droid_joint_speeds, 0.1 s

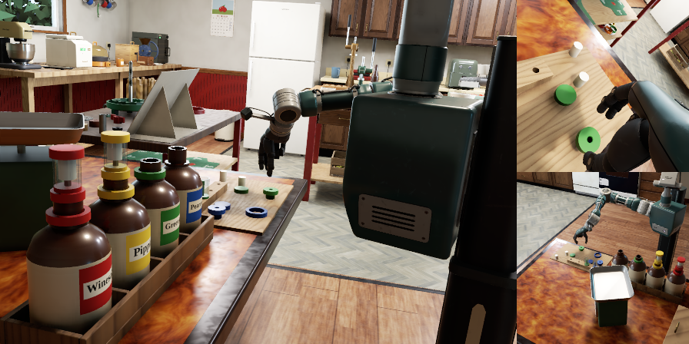R joints 117 75 -124 109 56 -77 88, 519 -411 863, -1 0 -100, 66 -75 0, 55, tips 15 12 124, 24 82 125, 6 81 125, -10 40 66, -21 39 60. Torso joints 576. Base. Camera -111 764 1202, 47 -84 -25, -86 -50 7

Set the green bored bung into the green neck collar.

[-0.08, 0.07, -0.02, -0.02, -0.12, 0.02, 0.10, 0.43, 0.000, 0.000, 0.000, 0.000, 0.000, 0.000, 0.000, 0.000, 0.000, 0.000, 0.000, 0.000, 0.000, 0.000, 0.000, 0.000, 0.000, 0.000, 0.00]
